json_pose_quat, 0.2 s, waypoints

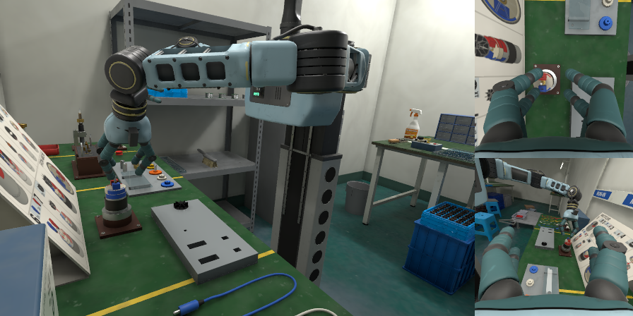R 451 -239 287, 2 100 -7, 98 -1 20, 112, tips 19 -66 131, 19 66 131, -19 66 131, -19 -66 131. L 562 67 138, 0 -43 -90, -100 1 0, 31, tips 18 24 131, 19 -24 131, -19 -31 134, -19 24 131. Base. Camera 680 662 323, -55 -79 -26, -83 55 6
{"right": {"position": [0.451, -0.239, 0.287], "rotation": [0.425, -0.470, -0.561, -0.533], "gripper": 0.112, "thumb": [0.019, -0.066, 0.131], "index": [0.019, 0.066, 0.131], "middle": [-0.019, 0.066, 0.131], "ring": [-0.019, -0.066, 0.131]}, "left": {"position": [0.562, 0.067, 0.138], "rotation": [0.157, 0.687, -0.692, 0.157], "gripper": 0.031, "thumb": [0.018, 0.024, 0.131], "index": [0.019, -0.024, 0.131], "middle": [-0.019, -0.031, 0.134], "ring": [-0.019, 0.024, 0.131]}, "base": [0.000, 0.000, 0.000]}

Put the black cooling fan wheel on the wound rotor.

{"right": {"position": [0.449, -0.239, 0.288], "rotation": [0.424, -0.469, -0.562, -0.534]}, "left": {"position": [0.517, 0.073, 0.130], "rotation": [0.101, 0.709, -0.690, 0.103], "middle": [-0.019, -0.025, 0.131]}}
